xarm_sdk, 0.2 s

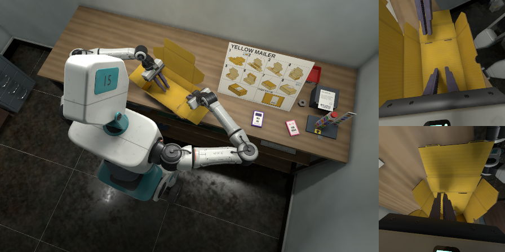R 443 -134 840, 26 55 -79, -90 43 1, 7. L 446 20 833, -11 -45 -88, -97 23 1, 21. Base. Camera -85 -419 2035, 29 17 -94, 41 -91 -4
right.set_servo_cartesian([442.5, -133.8, 840.5, 179.6, 37.4, -115.7])
right.set_gripper_position(49)
left.set_servo_cartesian([446.4, 20.4, 833.2, 179.7, -27.9, -103.0])
left.set_gripper_position(138)
base.move(0.0, 0.0, 0.0)

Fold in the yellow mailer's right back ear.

right.set_servo_cartesian([440.8, -178.5, 843.6, 179.9, 44.0, -112.5])
right.set_gripper_position(2)
left.set_servo_cartesian([458.5, 10.7, 816.7, 179.6, -22.3, -103.0])
left.set_gripper_position(239)
